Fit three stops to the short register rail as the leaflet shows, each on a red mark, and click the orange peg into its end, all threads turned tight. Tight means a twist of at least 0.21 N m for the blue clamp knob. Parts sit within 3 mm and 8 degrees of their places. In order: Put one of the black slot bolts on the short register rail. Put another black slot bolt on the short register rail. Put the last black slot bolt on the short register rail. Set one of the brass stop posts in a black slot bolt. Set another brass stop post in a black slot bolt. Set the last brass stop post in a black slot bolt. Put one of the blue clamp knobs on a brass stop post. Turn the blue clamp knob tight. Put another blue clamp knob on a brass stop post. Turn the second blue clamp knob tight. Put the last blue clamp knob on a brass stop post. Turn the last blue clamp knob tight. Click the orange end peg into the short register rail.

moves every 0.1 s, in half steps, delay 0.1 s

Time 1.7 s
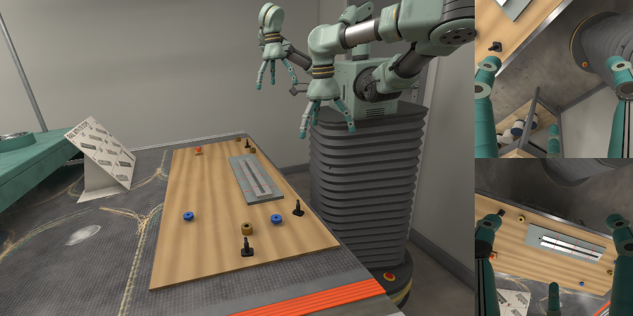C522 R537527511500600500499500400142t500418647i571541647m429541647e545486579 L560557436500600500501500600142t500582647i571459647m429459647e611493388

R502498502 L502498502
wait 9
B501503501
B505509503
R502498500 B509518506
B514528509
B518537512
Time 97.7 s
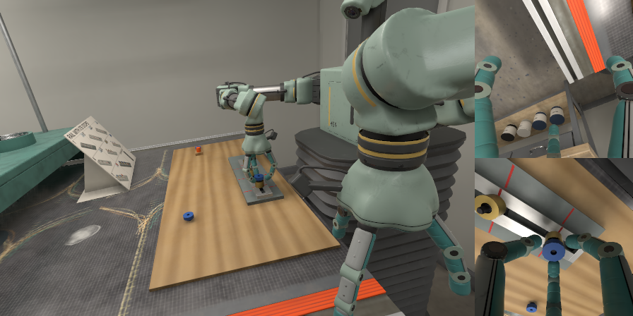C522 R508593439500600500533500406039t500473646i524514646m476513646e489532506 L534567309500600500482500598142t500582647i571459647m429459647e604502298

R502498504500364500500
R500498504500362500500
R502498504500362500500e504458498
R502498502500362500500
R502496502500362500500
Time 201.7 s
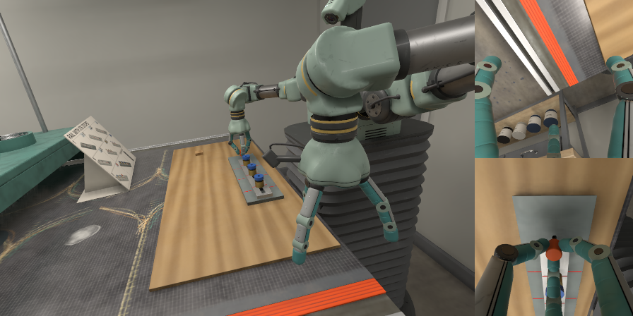C522 R495595508500600500594500465016t500485646i514508646m486508646e510542577 L529567332500600500483500599142t500582647i571459647m429459647e598502321

R502512502
R502512502
R502512502
R502512502
R502512502
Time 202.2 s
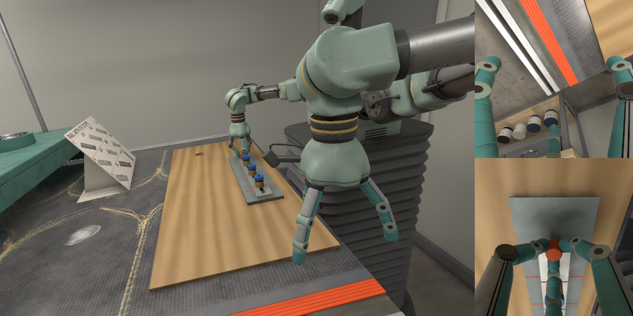C522 R495598509500600500594500465016t500485646i514508646m486508646e510544577 L529567332500600500483500599142t500582647i571459647m429459647e598502321

R502514502t500520489i477486484m525485482
R500514502t500522487i474485481m528483479
R500516502t500525485i472483478m531481476
R500518502t500526484i471482477m532481474
R502518504
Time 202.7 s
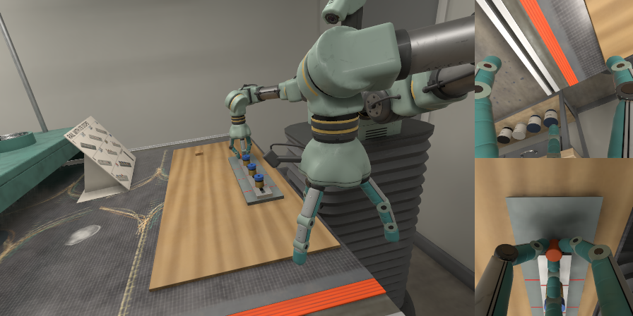C522 R495600508500600500594500465015t500485646i513508645m486508646e510545577 L529567332500600500483500599142t500582647i571459647m429459647e598502321

hold
hold
R502504502
R502498502
R502496502
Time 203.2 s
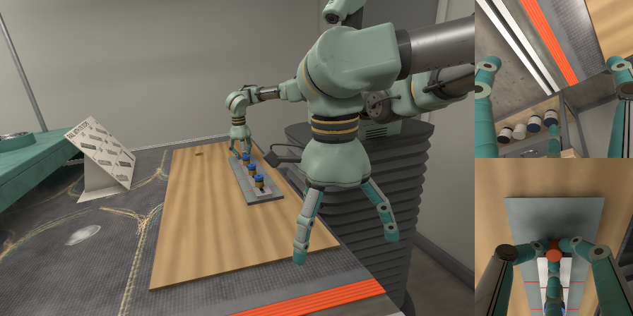C522 R495601508500600500594500465015t500485646i514508645m486508646e511545577 L529567332500600500483500599142t500582647i571459647m429459647e598502321

R502494502
hold
Rt499520488i476486484m526484481
Rm526483481
Rt499523486i473484480m529482477
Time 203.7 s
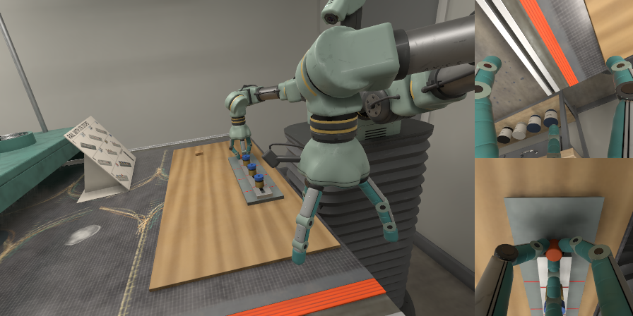C522 R495601508500600500594500465015t500485646i514508645m486508646e510545577 L529567332500600500483500599142t500582647i571459647m429459647e598502321

Rt499526484i470483477m532481474
Rt500520489i477486484m525485482
R500496502t500507497i492495496m509494495
R500498502t500499500i501500500m499500500
Rt500498500i502501500m498501500
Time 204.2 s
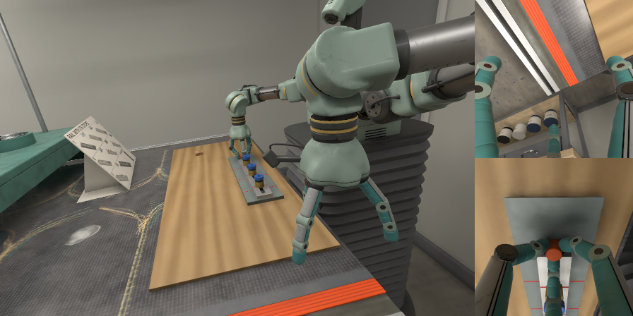C522 R495601508500600500594500465016t500484646i514508646m486508646e510545577 L529567332500600500483500599142t500582647i571459647m429459647e598502321

Rt500497500i502501500m498501500
Rt500496500i503502500m497501500
Rt500492500i508504500m492504500
Ri506503500m491505500
Rt500495500m490505500
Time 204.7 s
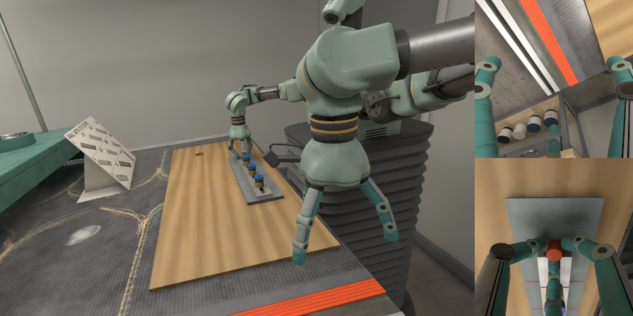C522 R495601509500600500594500465029t500477646i520512646m482511646e510545577 L529567332500600500483500599142t500582647i571459647m429459647e598502321

Rm491504500
Rm491503501
Rm491503502
Rm491503503
hold
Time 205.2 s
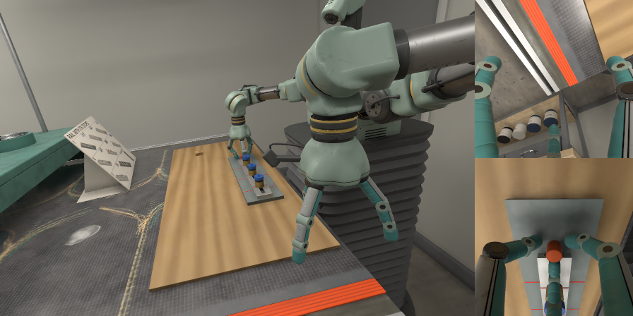C522 R495601509500600500594500465035t500474646i522513646m479513644e511545577 L529567332500600500483500599142t500582647i571459647m429459647e598502321

hold
R502488498m490503503
R502474498m490503504
R502452498m491502504
R500434504m499499501
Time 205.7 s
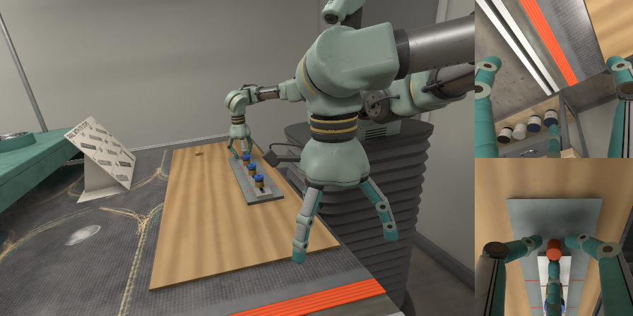C522 R495598509500600500594500465041t500474646i522513646m471516648e510543577 L529567332500600500483500599142t500582647i571459647m429459647e598502321

R493420523m505498499
R479414545m507498498
R467416566m506498498
R462424577
R464434576
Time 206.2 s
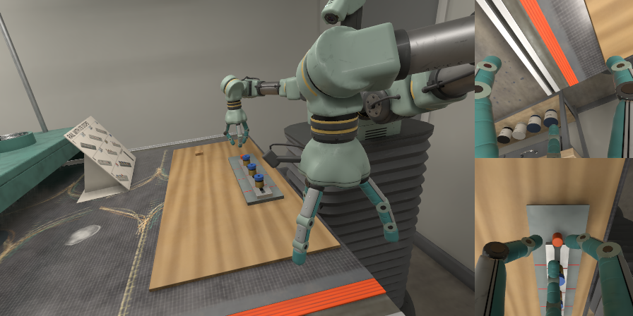C522 R492583514500600500594500465038t500474646i522513646m475514647e513535581 L529567332500600500483500599142t500582647i571459647m429459647e598502321

R468444570
R474456555
R480466540
R489480523
R495488511
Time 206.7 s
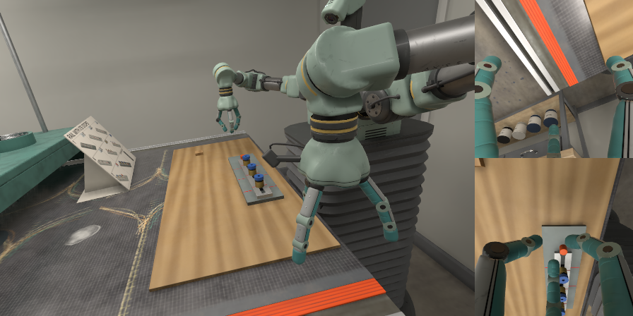C522 R485572528500600500594500465037t500474646i522513646m476513646e521529587 L529567332500600500483500599142t500582647i571459647m429459647e598502321

R500496504
hold
hold
hold
hold
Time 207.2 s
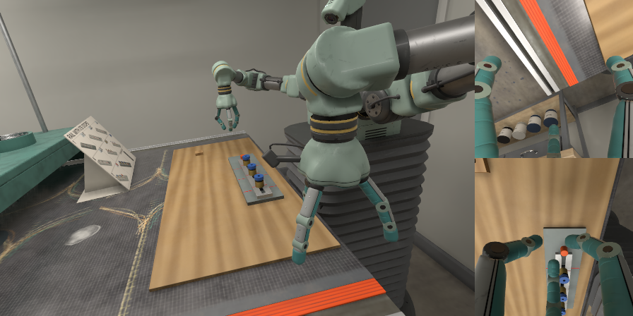C522 R484571530500600500594500465037t500474646i522513646m476513646e522529587 L529567332500600500483500599142t500582647i571459647m429459647e598502321

hold
hold
hold
hold
hold
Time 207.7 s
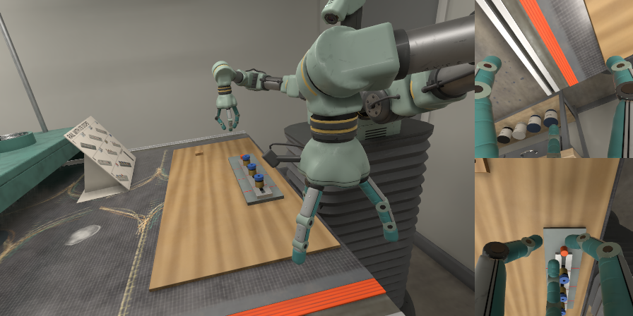C522 R484571530500600500594500465037t500474646i522513646m476513646e522529587 L529567332500600500483500599142t500582647i571459647m429459647e598502321

hold
hold
hold
hold
hold
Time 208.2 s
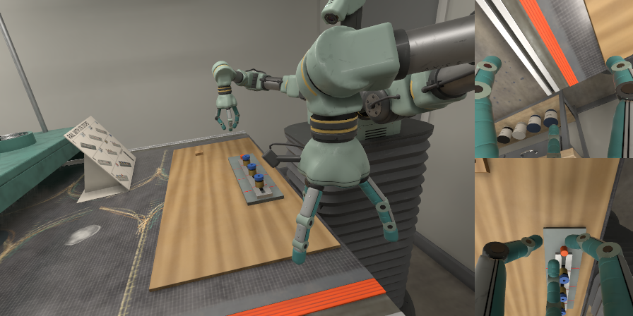C522 R484571530500600500594500465037t500474646i522513646m476513646e522529587 L529567332500600500483500599142t500582647i571459647m429459647e598502321

done
